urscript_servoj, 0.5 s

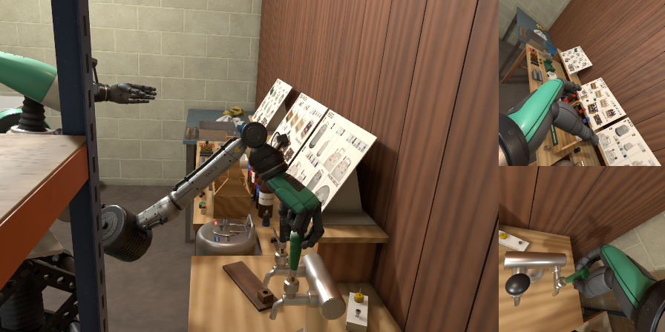R joints 29 79 28 76 37 -102 31, 364 -734 1117, -1 0 -100, 38 -93 0, 18, tips 17 31 124, 23 62 125, 7 66 126, -11 43 56, -22 42 51. L joints 63 49 -17 144 32 -88 134, 474 147 1277, 72 -69 -8, -69 -72 2, 96, tips 15 12 123, 21 -106 124, 4 -106 125, -13 -107 122, -28 -104 102. Torso joints 221. Base. Camera -180 -1202 1494, 62 72 -31, 77 -64 6
servoj([0.4981, 1.3736, 0.4839, 1.3303, 0.6524, -1.7748, 0.5344]) # right
rq_move(206) # right
set_thumb([0.017, 0.031, 0.124]) # right
set_index([0.023, 0.062, 0.125]) # right
set_middle([0.007, 0.066, 0.126]) # right
set_ring([-0.011, 0.043, 0.056]) # right
set_little([-0.022, 0.042, 0.051]) # right
servoj([1.0992, 0.8492, -0.2997, 2.5053, 0.5606, -1.5292, 2.3368]) # left
rq_move(0) # left
set_thumb([0.015, 0.012, 0.123]) # left
set_index([0.021, -0.106, 0.124]) # left
set_middle([0.004, -0.106, 0.125]) # left
set_ring([-0.013, -0.107, 0.122]) # left
set_little([-0.028, -0.104, 0.102]) # left
set_torso([0.221])
set_base([0.000, 0.000, 0.0000])

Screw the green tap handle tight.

servoj([0.4980, 1.3705, 0.4820, 1.3406, 0.6529, -1.7803, 0.5422]) # right
rq_move(246) # right
set_thumb([0.016, 0.041, 0.121]) # right
set_index([0.023, 0.061, 0.124]) # right
set_middle([0.006, 0.057, 0.123]) # right
set_ring([-0.010, 0.043, 0.056]) # right
set_little([-0.021, 0.041, 0.051]) # right
set_base([0.000, 0.000, -0.0005])
